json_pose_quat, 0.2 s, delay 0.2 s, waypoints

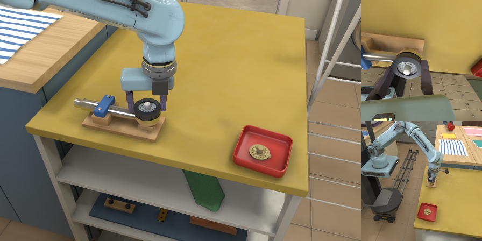R 616 -281 70, 0 0 -100, 34 -94 0, 57. Base. Camera 103 -461 515, 72 19 -67, 27 -96 2
{"arm": {"position": [0.616, -0.281, 0.070], "rotation": [0.001, -0.985, -0.173, -0.001], "gripper": 0.057}, "base": [0.000, 0.000, 0.000]}

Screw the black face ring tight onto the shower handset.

{"arm": {"position": [0.589, -0.278, 0.070], "rotation": [-0.003, -0.955, 0.295, 0.002], "gripper": 0.048}}
